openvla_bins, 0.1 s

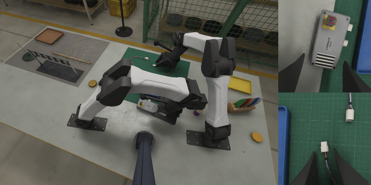R 115 -187 807, -48 43 77, 9 -85 52, 34. L 78 75 626, -21 34 92, 36 -84 40, 75. Camera 627, 0 -51 -86

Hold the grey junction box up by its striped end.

128 130 131 128 130 131 117 128 131 136 129 125 133 255
